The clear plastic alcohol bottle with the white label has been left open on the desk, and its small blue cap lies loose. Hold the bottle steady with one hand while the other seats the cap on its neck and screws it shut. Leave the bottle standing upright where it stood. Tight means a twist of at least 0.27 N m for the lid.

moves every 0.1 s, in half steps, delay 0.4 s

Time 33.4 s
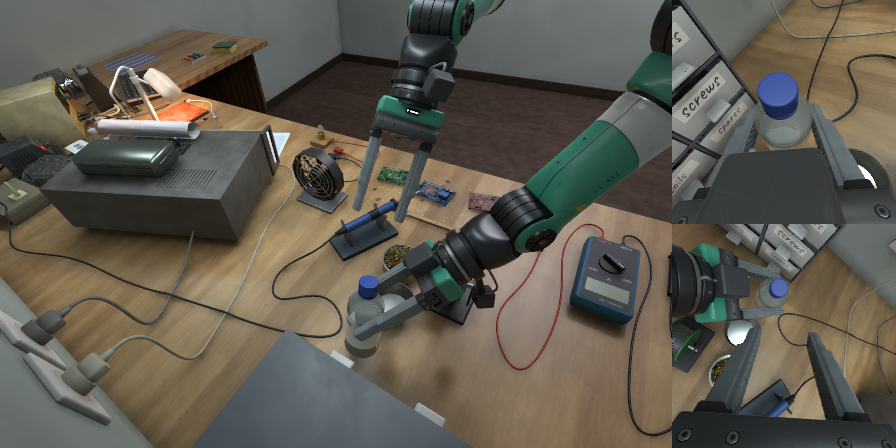C545 R510581336464577447407467515049e566526417 L499610312417552481489518598050e584528331

L496518488514488493500
L498518492
L500514496
hold
hold
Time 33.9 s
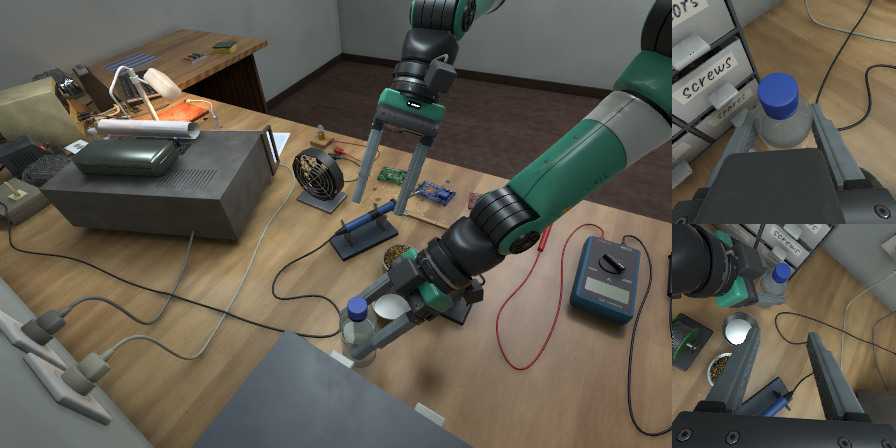C545 R510580337463576447407466517049e567527420 L497613307424562479474502597050e582528331

hold
hold
L502504499500500500530
hold
hold
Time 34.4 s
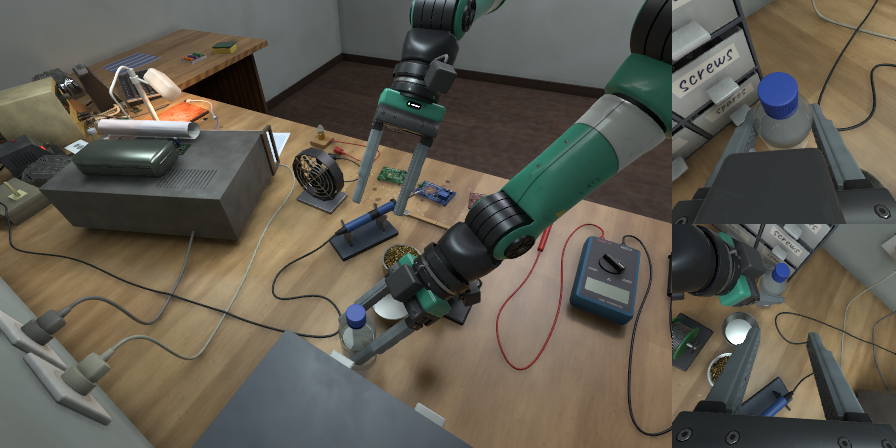C545 R510581337463576447407466516049e567527420 L496615306425563479473500596050e579527330

L503502501
hold
hold
hold
L505496502
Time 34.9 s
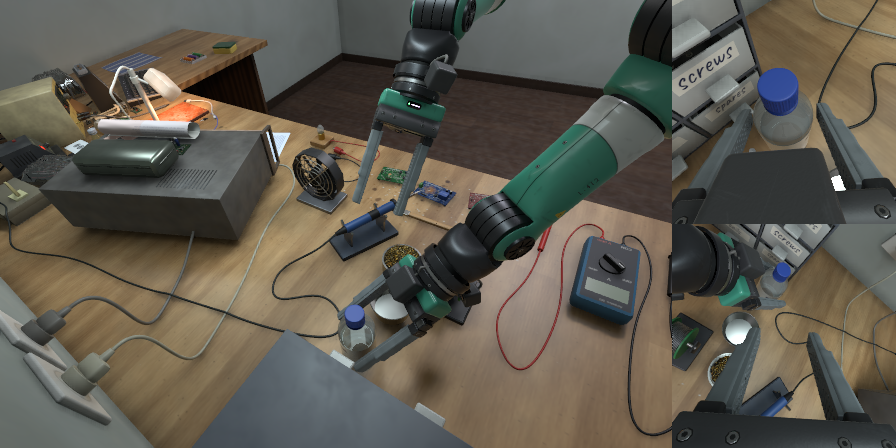C545 R510581337463576447407466516049e567527420 L496615306425563479473500596074e578527330

L515488503
L531476509
L548460514
L563446517
L575432520500500500500
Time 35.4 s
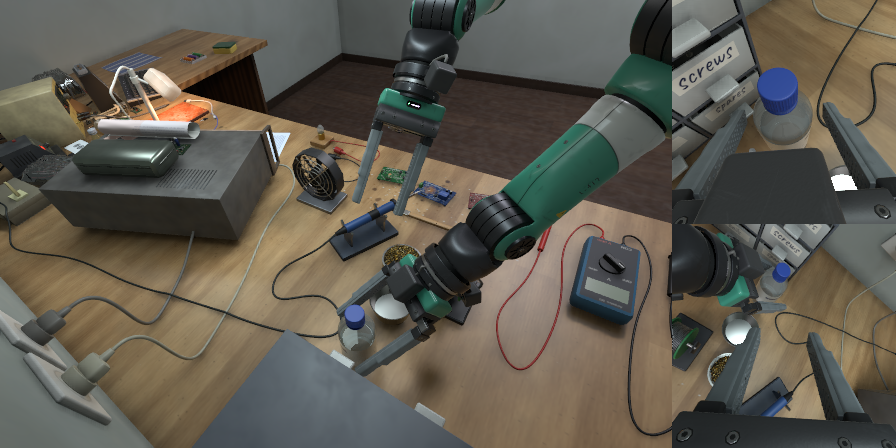C545 R510580337463576447407466516049e567527420 L497615307425563479473500596080e579527330

L581422522
L581418522501500497500
L567428517
L549442513
L529464508
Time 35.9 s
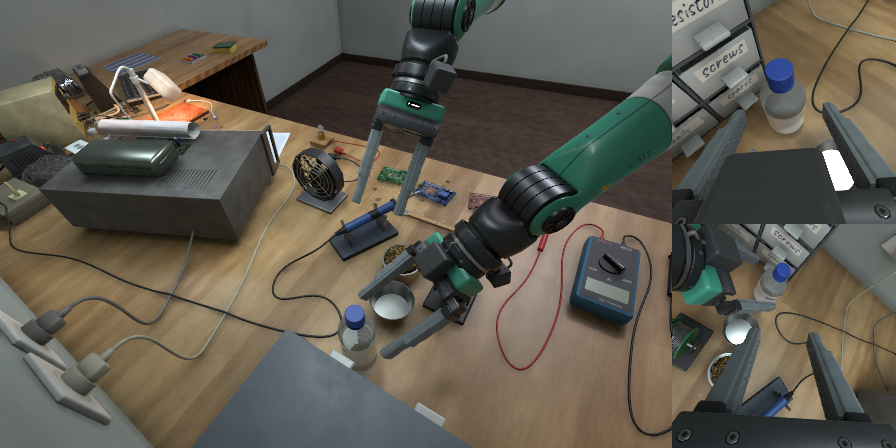C545 R510581337463576447407466516049e567527420 L507607309426563479473500596080e595527334

hold
hold
hold
hold
hold
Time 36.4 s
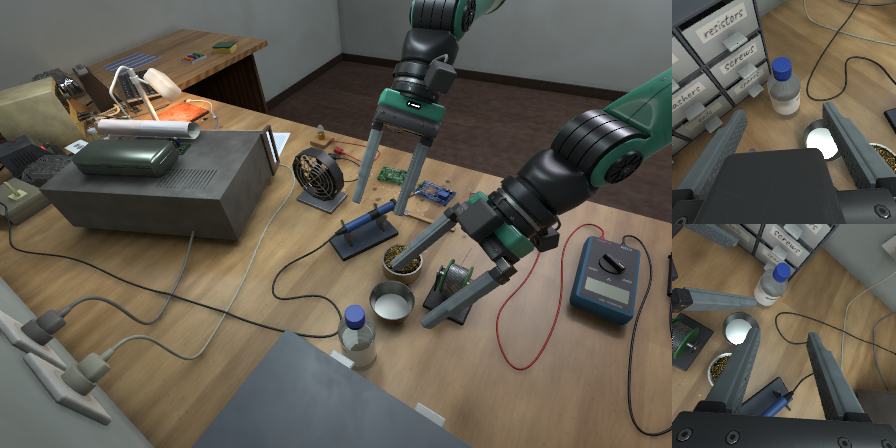C545 R510581337463576447407466516049e567527420 L518595312427565479473500596080e613523339

hold
hold
hold
hold
hold
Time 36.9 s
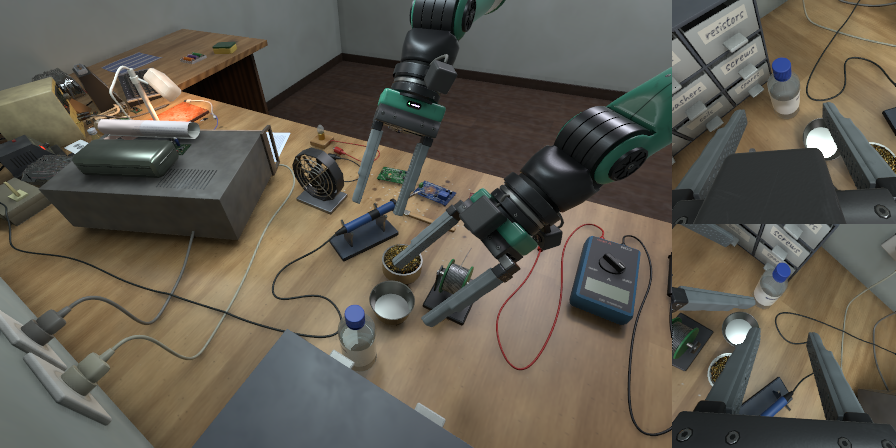C545 R510580337463576447407466516049e567527420 L518595313426564479473500596080e614522340

hold
hold
hold
hold
hold
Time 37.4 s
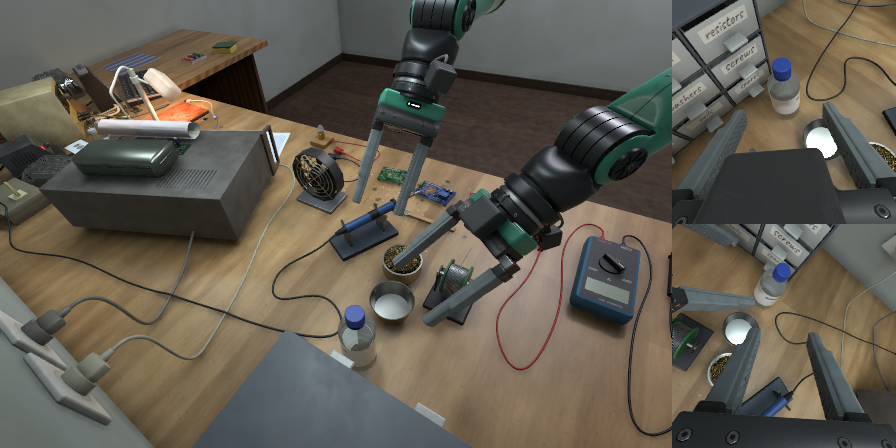C545 R510581337463576447407466516049e567527420 L518595313426564479473500596080e614522340

done
